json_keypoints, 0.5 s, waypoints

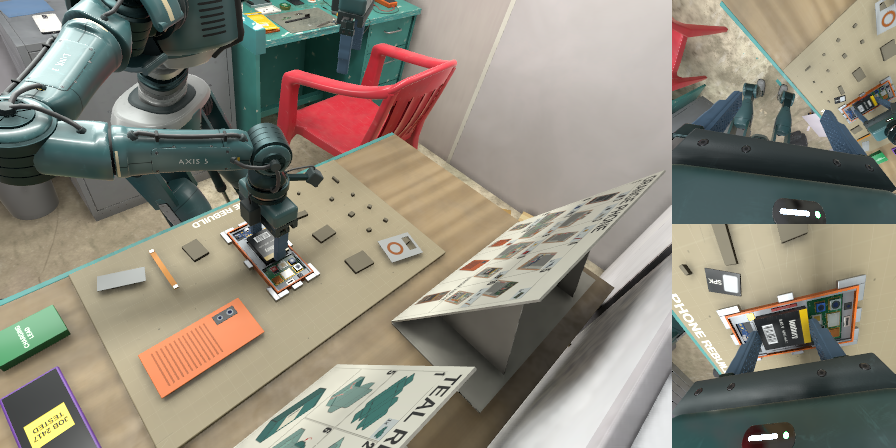R 364 -371 39, -1 1 -100, 82 -57 -1, 67. L 414 -48 273, 0 0 -100, 0 -100 0, 110. Base. Camera 543 -834 614, -9 69 -72, 96 25 12
{"right": {"points": [365.2, -371.7, 158.8, 328.7, -346.2, 39.2, 400.0, -396.0, 38.5]}, "left": {"points": [414.1, -47.6, 393.1, 414.2, -112.6, 273.1, 414.0, 17.4, 273.1]}, "base": [0.0, 0.0, 0.000]}

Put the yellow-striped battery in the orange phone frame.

{"right": {"points": [364.1, -372.2, 151.5, 331.7, -349.6, 31.9, 394.8, -393.6, 31.2]}}
